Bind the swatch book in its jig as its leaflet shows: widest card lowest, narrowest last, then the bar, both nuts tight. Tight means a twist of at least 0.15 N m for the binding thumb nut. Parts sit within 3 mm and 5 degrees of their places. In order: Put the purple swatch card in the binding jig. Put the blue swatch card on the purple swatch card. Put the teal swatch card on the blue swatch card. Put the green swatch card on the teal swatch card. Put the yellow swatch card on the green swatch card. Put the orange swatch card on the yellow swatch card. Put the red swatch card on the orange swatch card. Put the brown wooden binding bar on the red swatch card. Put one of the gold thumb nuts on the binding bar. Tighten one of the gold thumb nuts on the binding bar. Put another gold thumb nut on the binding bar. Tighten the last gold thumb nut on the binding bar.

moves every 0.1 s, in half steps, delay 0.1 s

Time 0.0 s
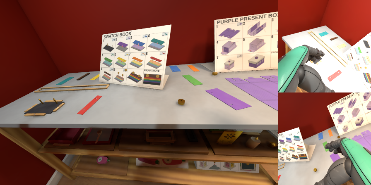C533 R576485268423549540548504587096t515488623i521606624m504606625r487607622l472604602e621527176 L422490275554557562579491439096t515512623i521394624m504394625r487393622l472396602e373526197 E514506

hold
R500490496e498488490 L500490496e500492492
R498472492502500500500e492464474 L498474492502500500500e502474478
R498454490e488440464 L498456490e502452468
R498448492e492434472 L498452494e500442468
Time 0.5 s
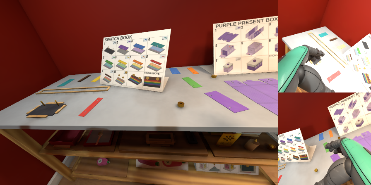C532 R576485269423549541548504587096t515488623i521606624m504606625r487607622l472604602e620528176 L423490277554557562579491439096t515512623i521394624m504394625r487393622l472396602e373528197 E514506

R500458500e494438478 L500458500e498440472
R502474508e490436466 L502472508e498446470
R502492512498500500500e490454470 L502488510498500500500e500464476
R502502508 L500500506
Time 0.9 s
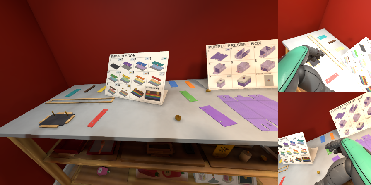C527 R578491276423549541549504587096t515488623i521606624m504606625r487607622l472604602e619529176 L424497285555557561578491438096t515512623i521394624m504394625r487393622l472396602e374530199 E514506

hold
hold
hold
hold
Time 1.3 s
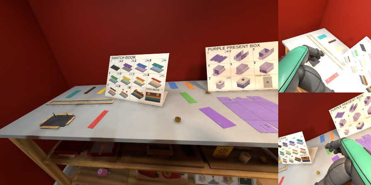C528 R578492277423549541549504587096t515488623i521606624m504606625r487607622l472604602e619527174 L425498285555557561578490438096t515512623i521394624m504394625r487393622l472396602e374529198 E514506

Ri499500500m500496500 L500498498
Ri497500500m500476497r500484501l500495502
R500500500i496500500m501449480r500456492l502471507
Ri495500500m502445456r502438465l506442491
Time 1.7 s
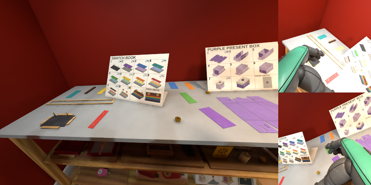C527 R578492277423549541549504587095t515488623i519606624m504590624r487597623l472600604e619527175 L425497285555557561578491438096t515512623i521394624m504394625r487393622l472396602e374529198 E514506

Rm502466457r503452448l507442463
Rm501488473r502479458l505467455
Rl501493467
Rm500499495r500500495l500500489
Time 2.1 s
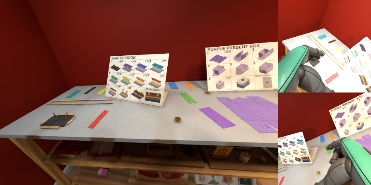C527 R578492276423549541549504587072t515488623i515605624m506544579r490540572l479538568e619527174 L425497285555557561578491438096t515512623i521394624m504394625r487393622l472396602e374529198 E514506

Rr500500498l501500498
Rr500500498l500500498
Rr500500498l500500498
Rr500500498
Rr500500498l500500499
hold
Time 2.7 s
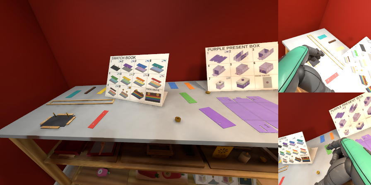C527 R578492276423549541549504587072t515488623i515605624m506544575r490540567l478539560e619527174 L425497285555557561578491438096t515512623i521394624m504394625r487393622l472396602e374529198 E514506

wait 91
R496506506496498508500t500503501i500492502
R492516516492494516500t500508502i500486502
R488530532488486532500t500511501i500484497
R485540546485482546500t500512501i500488494
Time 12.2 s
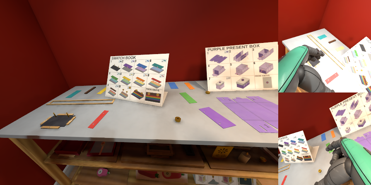C527 R577494278420546538547509588065t515491624i515598625m506544575r490540566l478539560e619528176 L425497285555557561578491438096t515512623i521394624m504394625r487393622l472396602e375529198 E514506

R481546554479482560500t500509498i500496496
R479544558477482570500t500509493i500498495
R483540560477486574500t500507497i500496498
R489534560477492574500t500511502i501487496m500500497r500501498l501501498
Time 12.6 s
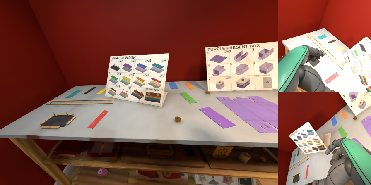C527 R572501288403513521525537589045t516505623i515586620m506544575r490540566l478539560e622531182 L425497285555557561578491438096t515512623i521394624m504394625r487393622l472396602e374529198 E514506

R495530560475496574500t500498501i500500499m500500499r500501500l501500500
R499526562475500576500t500500495
R507524564475506576500t500506495i500499500m500499500r500500499l500500499
R513524566471510574500t499499497i499503500m500500501r500499500l500500501
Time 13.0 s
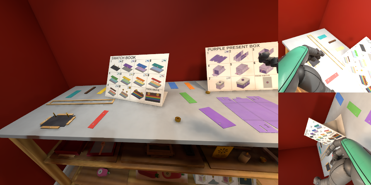C527 R571506301409463519493559581039t516509621i515582617m506544573r490540566l479539559e623536190 L425497285555557561578491438096t515512623i521394624m504394625r487393622l472396602e374529198 E514506

R519524568469512570500t500498497i500503500r500500501
R521524572467516570500t500495498r500500501l500500501
R523530572463518569500
R523534572459520565500
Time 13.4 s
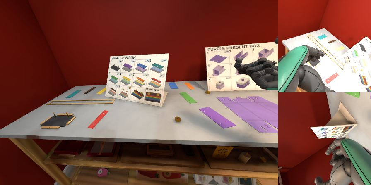C527 R576509316441429538466565568040t515510617i515585617m506544574r490540566l479539560e624542197 L425497285555557561578491438096t515512623i521394624m504394625r487393622l472396602e374529198 E514506

R523538570455520563500
R519538568455520559500
R513534554459516547500
R507530540463512535500
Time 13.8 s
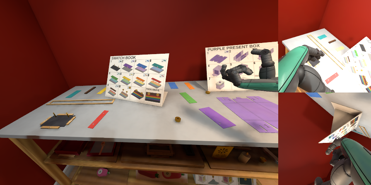C527 R582518333482428567444564553041t515509617i515585617m506544574r490540566l479539560e623547205 L425497285555557561578491438096t515512623i521394624m504394625r487393622l472396602e374529198 E514506

R504526530466512528500
R502526528468512526500
R498526524468508524500
R498526520468508520500e494436518
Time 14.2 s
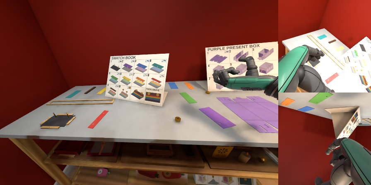C527 R584524341503446584434562542041t515509617i515585617m506544574r490540566l479539560e623538210 L425497285555557561578491438096t515512623i521394624m504394625r487393622l472396602e374529198 E514506

R496526518466508520500e492440518
R494528518468506518500
R494522512472504516500
R494520508472504512500
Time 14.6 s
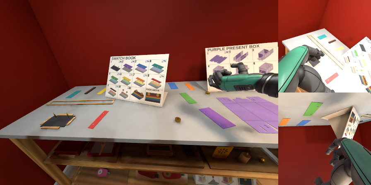C527 R583531346513468594427560531041t515509617i515585617m506544574r490540566l479539560e621526214 L425498286555557561578491438096t515512623i521394624m504394625r487393622l472396602e374529198 E514506

R492516506474504512500e476428512
R490516506474504512500e466420517
R498518508476506512500e470440516
R500516506470508512500e492492516
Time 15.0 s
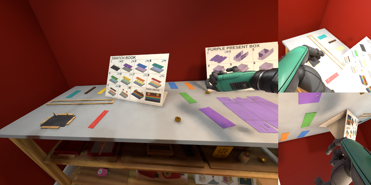C527 R582536348518488598422559522041t515509617i515585617m506544574r490540566l479539560e616511217 L425497285555557561578491438096t515512623i521394624m504394625r487393622l472396602e374529198 E514506

R490536500448506521500e506536530
R484542494430506527500e503540542
R482542486424506527500e489522554
R486538480422506525500e475500558
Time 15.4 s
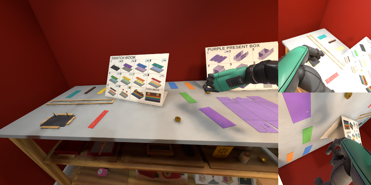C527 R580544348522524595416553506041t515509617i515585617m506544574r490540566l479539560e615513223 L425497285555557561578491438096t515512623i521394624m504394625r487393622l472396602e374529199 E514506

R492534474422506525500e465488563
R498532470422508523500e459490565
R504528466424510523500e455494569
R506530466426510523500e453510575
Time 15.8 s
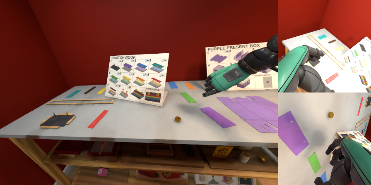C527 R578553341516573566408535484041t515509617i515585617m506544574r490540566l479539560e609512235 L425497285555557561578491438096t515512623i521394624m504394625r487393622l472396602e374529198 E514506

R508530468430510521500e455526573
R510530470438510519500e457538567
R510526472448510515500e465544555
R510520478460508511500e469534540
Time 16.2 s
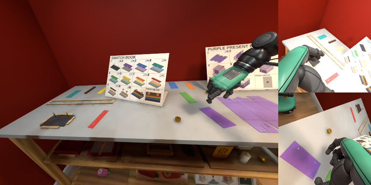C528 R579560333505597522403510478041t515509617i515585617m506544574r490540566l479539560e600517249 L425497285555557561578491438096t515512623i521394624m504394625r487393622l472396602e374529198 E514506

R506516484474506506500
R504508492486504502500
R502502496494502500500
hold
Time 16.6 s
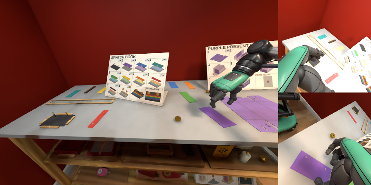C528 R580563328500600501402500481041t515509617i515585617m506544574r490540566l479539560e595521255 L425497285555557561578491438096t515512623i521394624m504394625r487393622l472396602e374528198 E514506

hold
hold
R500508498
R500516496
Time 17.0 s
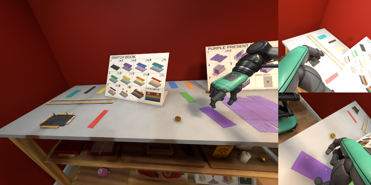C528 R580563328500600500402500482041t515509617i515585617m506544574r490540566l479539560e595522255 L425497285555557561578491438096t515512623i521394624m504394625r487393622l472396602e374528198 E514506

R500526494500498500500
R500532494
R502536494
R500536496
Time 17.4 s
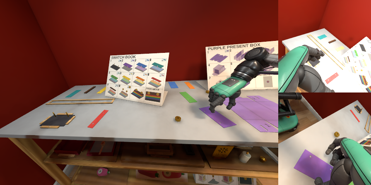C528 R580569327500600500402500481041t515509617i515585617m506544574r490540566l479539560e597524254 L425497285555557561578491438096t515512623i521394624m504394625r487393622l472396602e374528198 E514506

R500532498
R500524498
R500516498
R500510500
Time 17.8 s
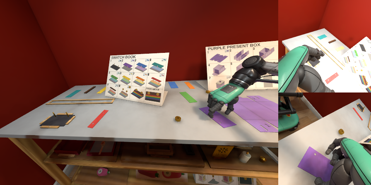C528 R580575327500600500402500481041t515509617i515585617m506544574r490540566l479539560e599526253 L425497285555557561578491438096t515512623i521394624m504394625r487393622l472396602e374528198 E514506

hold
hold
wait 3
R500500498
R500502498
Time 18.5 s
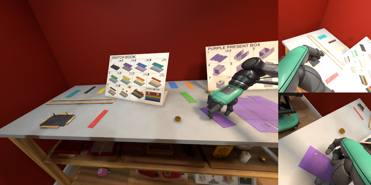C528 R580576327500600500402500481041t515509617i515585617m506544574r490540566l479539560e599527253 L425497285555557561578491438096t515512623i521394624m504394625r487393622l472396602e374528199 E514506

R500504500
R500504500
R500504500
R500500500
hold
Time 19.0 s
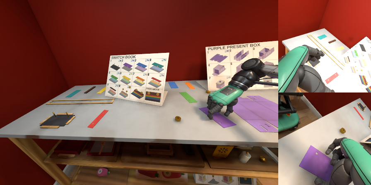C528 R580577327500600500402500481041t515509616i515585617m506544574r490540566l479539560e599527253 L425497285555557561578491438096t515512623i521394624m504394625r487393622l472396602e374528199 E514506

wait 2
Ri499500500
hold
Rt499500499
R500504500
R500508500t500503496i501497496
R500512500t501506493i501495493
R500514500t501505493i501494493
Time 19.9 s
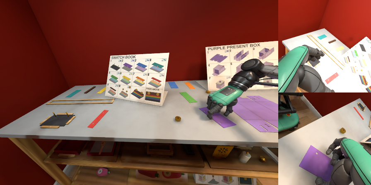C528 R580578327500600500402500481038t515510614i515584615m506544574r490540566l479539560e599528253 L425497285555557561578491438096t515512623i521394624m504394625r487393622l472396602e374528199 E514506

R500510500t501505494i501495494
Rt500499501i500499500
R500496498t499502502i500496501m500500499r500500499l500500499
R500490500t499504502i500493501m500500497r500500497l501500497
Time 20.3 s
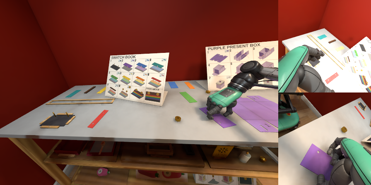C528 R580579327500600500402500481034t516514609i515581609m506544574r490540566l479539560e599528253 L425497285555557561578491438096t515512623i521394624m504394625r487393622l472396602e374528199 E514506

R502484500t500507500i501492499
R500476500t500508499m500500497r500500497l501501497
R500470498m500500497r500500497l501500497
R498472500m500500497r500500497
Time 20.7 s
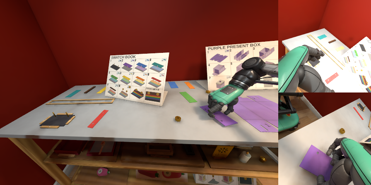C528 R580575327500600500402500481034t515513611i515580611m506544571r490540563l479540556e599527253 L425497285555557561578491438096t515512623i521394624m504394625r487393622l472396602e374528198 E514506

R500482500m500500497r500500497l500500498
Rm500500497r500500497l500500498
hold
Rm500500497r500501498l500501498
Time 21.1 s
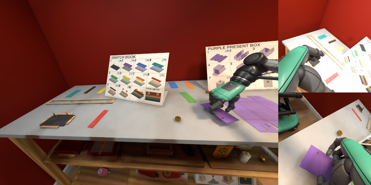C528 R580572327500600500402500481034t515513611i516580611m506544567r490540559l479540553e599526253 L425497285555557561578491438096t515512623i521394624m504394625r487393622l472396602e374528198 E514506

R498498500
R488488500500502500500
R474476498500508500500m500501498r500501499l500501499
R456466497500528500500e524476472
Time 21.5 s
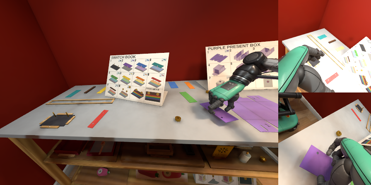C528 R578571327500600500402500482034t515513611i516580611m506544564r490541558l479541552e599526253 L425497285555557561578491438096t515512623i521394624m504394625r487393622l472396602e374528198 E514506

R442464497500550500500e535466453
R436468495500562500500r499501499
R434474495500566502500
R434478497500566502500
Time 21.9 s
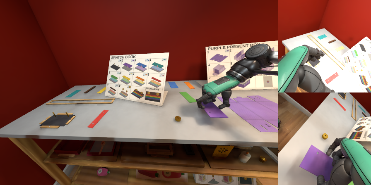C528 R567564326501600499402501517034t515513611i516580611m506545563r490542557l478541551e604520245 L425497285555557561578491438096t515512623i521394624m504394625r487393622l472396602e374528199 E514506

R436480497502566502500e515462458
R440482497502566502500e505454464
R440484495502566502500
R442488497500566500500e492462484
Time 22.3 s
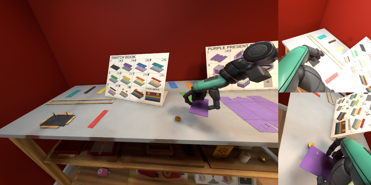C528 R553560325500600499421501561034t515513611i516580611m506545563r490542556l478541551e608512237 L425497285555557561578491438096t515512623i521394624m504394625r487393622l472396602e374528199 E514506

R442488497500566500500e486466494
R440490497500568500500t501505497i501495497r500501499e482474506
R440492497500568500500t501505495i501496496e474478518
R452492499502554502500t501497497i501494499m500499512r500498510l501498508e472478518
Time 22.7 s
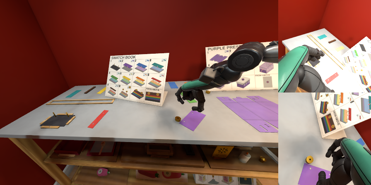C527 R541559324500600499458501591021t516522608i517571608m506545563r490542556l478541551e605505236 L425497285555557561578491438096t515512623i521394624m504394625r487393622l472396602e374529199 E514506

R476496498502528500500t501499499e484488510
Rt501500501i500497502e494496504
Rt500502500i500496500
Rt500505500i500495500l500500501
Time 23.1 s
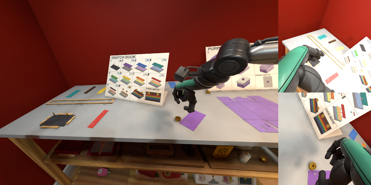C528 R536558324500600500476500597018t517522607i517566608m506544574r490540566l479539559e601502238 L425497285555557561578491438096t515512623i521394624m504394625r487393622l472396602e374528199 E514506

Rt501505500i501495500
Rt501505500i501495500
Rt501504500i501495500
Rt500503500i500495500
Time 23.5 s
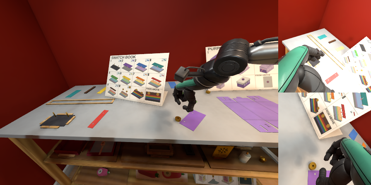C528 R536558324500600500475500597009t518528607i518560608m506544575r490540566l479539560e601502238 L425497285555557561578491438096t515512623i521394624m504394625r487393622l472396602e374528199 E514506

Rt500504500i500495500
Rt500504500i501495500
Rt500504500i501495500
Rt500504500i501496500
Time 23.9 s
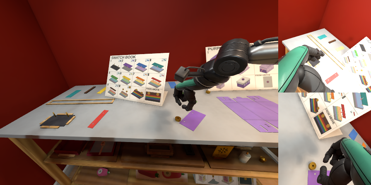C528 R536558324500600500475500597002t518532607i519554608m506544575r490540566l479539560e601502238 L425497285555557561578491438096t515512623i521394624m504394625r487393622l472396602e374528199 E514506

Rt500504500i500497500
R502494500500498500500t500497500i499511500
R508484500500496500500t499490500i498516500
R524484504500486500500t499485500i498516499
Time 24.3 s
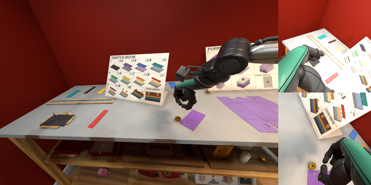C528 R537557324500600500475500597002t518534607i519557608m506544575r490540566l479539560e601502238 L425497285555557561578491438096t515512623i521394624m504394625r487393622l472396602e374528199 E514506

R546494507500474500500t498483502i497519501
R558516509500462500500t497485508i497516508
R558540509500456500500t497489508i498511508
R546552507500460500500i499507506
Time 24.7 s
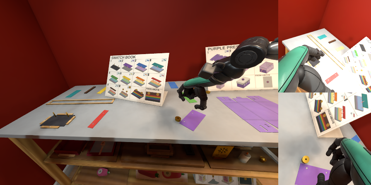C528 R546558326500600500455500589033t515514612i515580613m506544575r490540566l479539560e607508236 L425497285555557561578491438096t515512623i521394624m504394625r487393622l472396602e374528199 E514506

R532552506500468500500t500496502e516536498
R520540504502476500500t501498501
R512528502500486500500
R506516500
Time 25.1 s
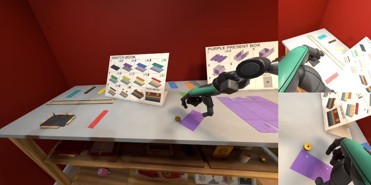C528 R553568327500600500437500577040t515509616i515584617m506544575r490540566l479539560e610517236 L425497285555557561578491438096t515512623i521394624m504394625r487393622l472396602e374529199 E514506

hold
hold
hold
hold
R500506500
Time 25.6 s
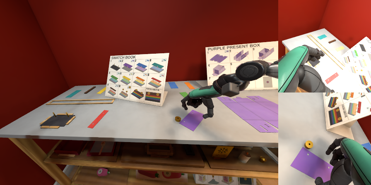C528 R553569327500600500436500577040t515509616i515584617m506544575r490540566l479539560e611518236 L425497285555557561578491438096t515512623i521394624m504394625r487393622l472396602e374529199 E514506

R500514500
R500522500
R500526502502500500500
R500526500
